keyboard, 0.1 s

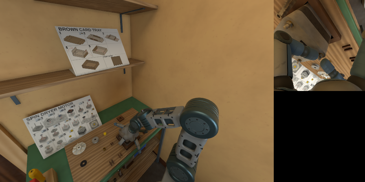R -75 630 429, -32 91 25, -63 0 -78, 12, tips 0 -16 127, 124 0 138, 0 16 128, -124 0 138. Base. Camera 729, 0 50 87, 100 0 0

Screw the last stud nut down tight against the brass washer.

> d1 e6
